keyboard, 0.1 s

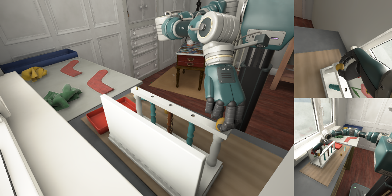R 174 272 294, 0 100 1, -3 1 -100, 18, tips 15 30 124, 24 63 125, 6 62 124, -10 40 58, -21 40 53. Base. Camera 484, -3 55 84, 100 5 0

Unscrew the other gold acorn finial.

> q9 x15 thumb -1 0 0
